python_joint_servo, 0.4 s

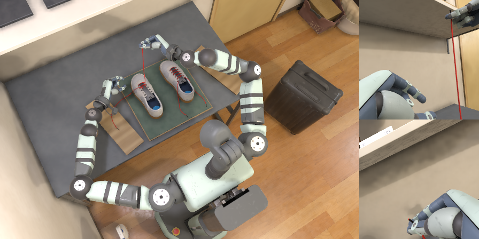R joints 107 32 111 95 52 26 16, 612 -4 1210, 39 88 -26, 92 -40 0, 0, tips 11 38 105, 14 44 106, 5 38 54, -8 36 49. L joints 93 58 84 97 -1 -16 -44, 592 111 1031, 9 -88 -46, -84 18 -51, 9, tips 13 -24 104, 13 -55 105, 6 -37 62, -8 -34 55. Torso joints 639. Base. Camera -30 280 2260, 27 -23 -94, -51 -86 6
right.servo_j([1.871, 0.564, 1.943, 1.651, 0.913, 0.458, 0.287])
right.gripper.move(0.000)
right.move_thumb(0.011, 0.038, 0.105)
right.move_index(0.014, 0.044, 0.106)
right.move_middle(0.005, 0.038, 0.054)
right.move_ring(-0.008, 0.036, 0.049)
left.servo_j([1.615, 1.013, 1.460, 1.685, -0.020, -0.283, -0.764])
left.gripper.move(0.009)
left.move_thumb(0.013, -0.024, 0.104)
left.move_index(0.013, -0.055, 0.105)
left.move_middle(0.006, -0.037, 0.062)
left.move_ring(-0.008, -0.034, 0.055)
torso.move(0.639)
base.move(0.000, 0.000, 0.000)

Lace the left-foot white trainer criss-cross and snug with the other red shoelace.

right.servo_j([1.872, 0.563, 1.943, 1.650, 0.914, 0.457, 0.287])
right.move_thumb(0.013, 0.048, 0.102)
right.move_index(0.015, 0.035, 0.103)
right.move_middle(0.005, 0.037, 0.054)
right.move_ring(-0.008, 0.036, 0.048)
left.servo_j([1.569, 1.051, 1.532, 1.851, -0.080, 0.003, -0.539])
left.move_index(0.013, -0.054, 0.105)
left.move_middle(0.006, -0.037, 0.063)
left.move_ring(-0.008, -0.034, 0.056)
